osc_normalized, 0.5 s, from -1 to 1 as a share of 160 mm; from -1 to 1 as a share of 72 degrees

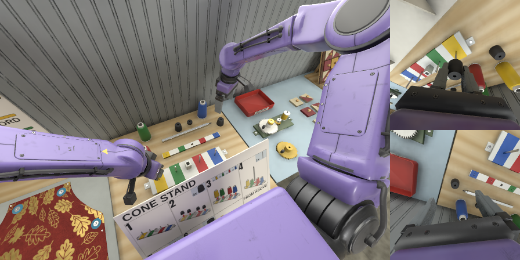R 520 -359 144, 0 0 -100, -50 87 0, 94. L 368 8 100, 18 -18 -97, 71 70 0, 33. Base. Head -25 54. Camera 117 -31 636, 53 -25 -81, -42 -91 0

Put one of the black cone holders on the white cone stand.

[0.000, 0.000, 0.000, 0.000, 0.000, 0.000, -1.00, 0.002, -0.001, -0.250, 0.000, 0.000, 0.000, 0.51, 0.000, 0.000, 0.000, 0.000, 0.000]
